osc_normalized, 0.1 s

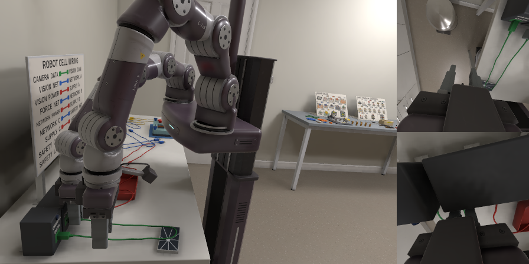R 432 172 842, -1 0 -100, -21 -98 0, 15. L 363 388 949, 0 0 -100, -20 -98 0, 35. Base. Camera 366 843 1322, -36 -89 -29, -93 34 12

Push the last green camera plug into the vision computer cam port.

[0.014, -0.001, 0.001, 0.000, 0.000, 0.000, 0.99, -0.002, 0.001, 0.000, 0.000, 0.000, 0.000, 0.26, 0.000, 0.000, 0.000]
